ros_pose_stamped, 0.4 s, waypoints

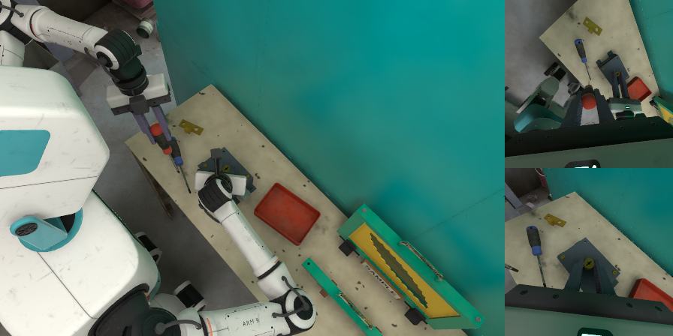R 454 4 64, 48 38 -79, 61 -79 0, 24. L 348 125 243, -2 -26 -97, 84 -53 12, 28. Base. Camera 158 -332 1049, 33 26 -91, 69 -72 4
right_pose: {position: {x: 0.4538, y: 0.0036, z: 0.0641}, orientation: {x: -0.895, y: -0.307, z: -0.306, w: 0.107}}
right_gripper: {position: 0.0243}
left_pose: {position: {x: 0.3476, y: 0.1246, z: 0.2431}, orientation: {x: 0.872, y: 0.471, z: -0.071, w: 0.109}}
left_gripper: {position: 0.0276}
base: {forward: 0.0000, left: 0.0000, turn_left: 0.000}

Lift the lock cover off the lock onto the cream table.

right_pose: {position: {x: 0.4617, y: 0.0037, z: 0.0752}, orientation: {x: -0.894, y: -0.307, z: -0.308, w: 0.107}}
right_gripper: {position: 0.0000}
left_pose: {position: {x: 0.3473, y: 0.1246, z: 0.2433}, orientation: {x: 0.872, y: 0.471, z: -0.071, w: 0.109}}
left_gripper: {position: 0.0001}
